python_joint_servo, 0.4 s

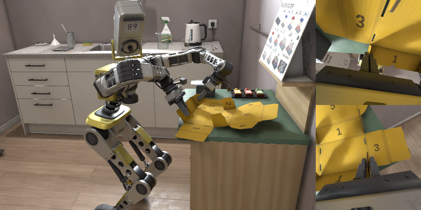R joints 120 34 -110 135 -110 78 -76, 396 -98 858, 59 0 -81, 1 -100 0, 12. L joints 101 25 -100 77 -50 109 -125, 398 115 858, -59 0 -81, 0 -100 0, 2. Torso joints 236. Base. Camera 757 -1172 1348, -40 84 -37, 91 41 -4
right.servo_j([2.092, 0.601, -1.914, 2.365, -1.926, 1.353, -1.334])
right.gripper.move(0.012)
left.servo_j([1.761, 0.430, -1.748, 1.345, -0.875, 1.895, -2.173])
left.gripper.move(0.002)
torso.move(0.236)
base.move(0.000, 0.000, 0.000)

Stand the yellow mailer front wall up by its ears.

right.servo_j([2.091, 0.599, -1.915, 2.365, -1.929, 1.354, -1.331])
right.gripper.move(0.000)
left.servo_j([1.760, 0.430, -1.750, 1.344, -0.876, 1.894, -2.168])
left.gripper.move(0.000)
